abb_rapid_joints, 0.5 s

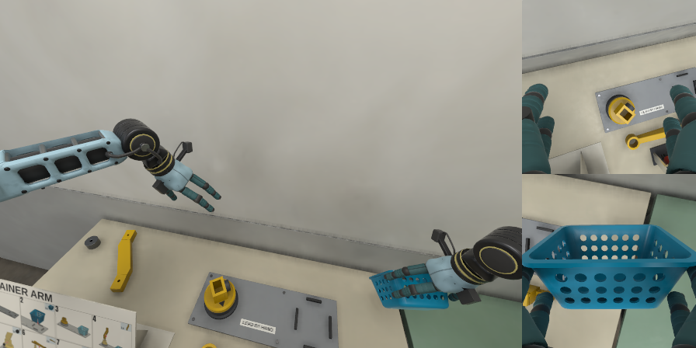R joints 96 72 -113 110 85 -60 117, 467 -302 255, 18 13 -98, 21 -97 -9, 112, tips 18 -76 125, 19 78 123, -19 69 129, -19 -67 130. L joints 110 70 -110 105 -83 65 -69, 525 291 378, 30 -21 -93, -25 -96 14, 112, tips 19 66 131, 19 -66 131, -19 -66 131, -19 66 131. Torso joints 927. Base. Head 12 38. Camera 139 20 791, 77 17 -61, 22 -98 0
T_ROB_R: MoveAbsJ [95.5,71.9,-113.3,109.9,84.8,-59.7,117.2], vmax, fine, tool0;
T_ROB_R: g_MoveTo 111.7;
T_ROB_R: Set_thumb [18.5,-76.1,124.8];
T_ROB_R: Set_index [18.6,78.1,123.4];
T_ROB_R: Set_middle [-18.6,69.2,128.9];
T_ROB_R: Set_ring [-18.6,-67.3,129.6];
T_ROB_L: MoveAbsJ [110.1,69.6,-110.4,105.0,-83.4,64.8,-69.3], vmax, fine, tool0;
T_ROB_L: g_MoveTo 111.7;
T_ROB_L: Set_thumb [18.6,66.1,131.0];
T_ROB_L: Set_index [18.6,-66.1,131.0];
T_ROB_L: Set_middle [-18.6,-66.1,131.0];
T_ROB_L: Set_ring [-18.6,66.1,131.0];
Set_torso [927.5];
Set_base [0.0,0.0,0.0];
Set_head [12.5,37.5];

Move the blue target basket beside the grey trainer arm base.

T_ROB_R: MoveAbsJ [95.9,71.9,-113.5,109.8,85.0,-59.8,117.1], vmax, fine, tool0;
T_ROB_R: Set_thumb [18.5,-65.9,129.5];
T_ROB_R: Set_index [18.6,62.9,130.3];
T_ROB_R: Set_middle [-18.6,39.2,135.9];
T_ROB_R: Set_ring [-18.6,-37.4,135.5];
T_ROB_L: MoveAbsJ [110.8,69.3,-111.1,104.8,-83.1,64.7,-69.3], vmax, fine, tool0;
Set_torso [909.8];
Set_base [0.0,0.2,0.0];
